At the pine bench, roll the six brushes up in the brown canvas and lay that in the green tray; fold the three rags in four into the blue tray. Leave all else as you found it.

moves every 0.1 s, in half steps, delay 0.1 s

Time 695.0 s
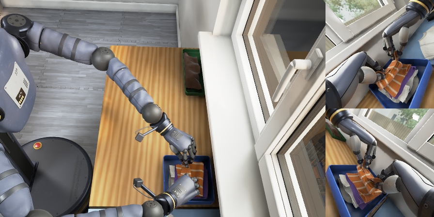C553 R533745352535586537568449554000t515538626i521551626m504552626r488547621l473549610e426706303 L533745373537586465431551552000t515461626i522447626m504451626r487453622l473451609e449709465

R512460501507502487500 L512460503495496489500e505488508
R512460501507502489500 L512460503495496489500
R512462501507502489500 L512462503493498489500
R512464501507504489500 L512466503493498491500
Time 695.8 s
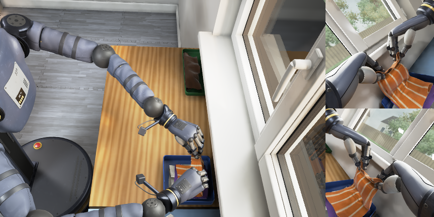C553 R540730352549575544560434545000t515538625i521551626m504552626r488547621l473549610e426708303 L539730373551575458438565543000t515461626i522447626m504451626r487453622l473451609e450707467

R502494500
L500498500
L500500500
hold
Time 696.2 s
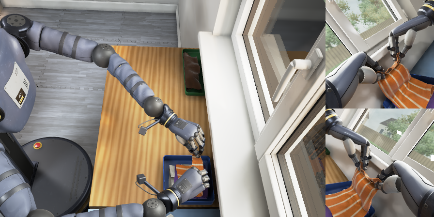C553 R540729352550574545559433545000t515539625i521551626m504550625r488547621l473549610e426708303 L540729373551575458439566543000t515461626i522447626m504451626r487453622l473451609e450707467

hold
R500504500 L502504500498500498500
R502512500 L504510500e498506496
R508522501 L506522501e497506494
R510528501 L510528501500500498500e494514487
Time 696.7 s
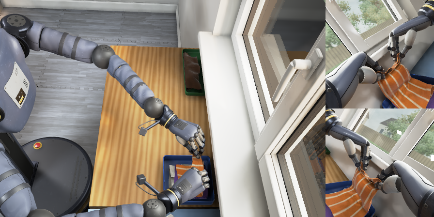C553 R540730352550574545559433545000t515539625i521551626m504550625r488547621l473549610e426709304 L540730373552574457439567542000t515461626i522447626m504451626r487453622l473451609e450708466

R512532501500502498500e506534521 L510534501498500498500e492522483
R512536501 L510534501498500498500
R512536501 L512532501
R514530500 L514532500500500498500
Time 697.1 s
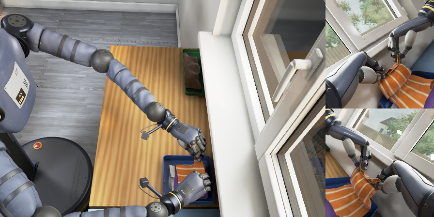C553 R543737352551574544559432544000t515539625i521551626m504550625r488547621l473549610e428715308 L543737373553573457440568542000t515461626i522447626m504451626r487453622l473451609e449711463

R512528501 L514528500
R512526501 L512526501
R510522499 L510520499
R506518499 L506518499
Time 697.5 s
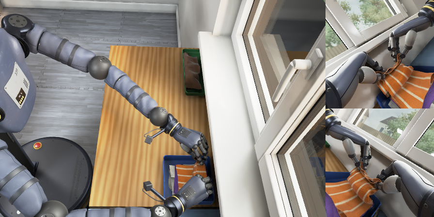C553 R546743352551574544559432544000t515539625i521551626m504550625r488547621l473549610e431719313 L546743373553573456440569542000t515461626i522447626m504451626r487453622l473451609e447714456

R504512502 L504514502
R502508502 L502508502
hold
R500500500 L500502500
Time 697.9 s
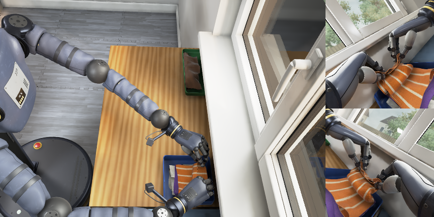C553 R547747352551574544559432544000t515539625i521551626m504550625r488547621l473549610e432720316 L547746373553573456441569542000t515461626i522447626m504451626r487453622l473451609e445715453

hold
hold
R496500500 L496500500
R492502499502498500500 L490500501
